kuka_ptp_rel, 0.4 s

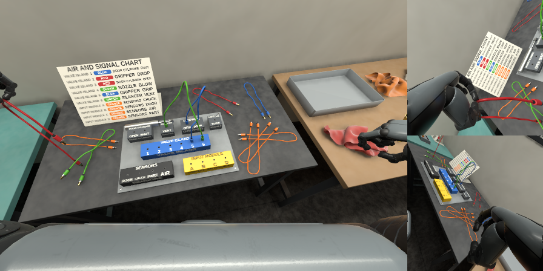R joints 92 147 -106 128 127 -54 -56, 326 -474 311, 1 -1 -100, 77 64 0, 10, tips 17 28 108, 26 65 109, 6 43 75, -13 40 66. L joints 22 139 -47 118 117 -19 -10, 455 571 385, 5 29 -95, -99 15 0, 0, tips 18 -36 108, 24 -52 110, 6 -45 64, -14 -43 56. Torso joints 773. Base. Head 0 57. Camera 120 0 715, 54 0 -84, 0 -100 0

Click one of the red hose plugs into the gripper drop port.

R: PTP_REL {A1 -0.04, A2 -0.22, A3 -0.14, A4 -0.02, A5 -0.09, A6 0.22, A7 0.07}
R: GRIP(10.3)
L: PTP_REL {A1 17.82, A2 2.24, A3 -2.44, A4 3.52, A5 -4.57, A6 -14.22, A7 4.97}
SET_torso({t1 0.9})
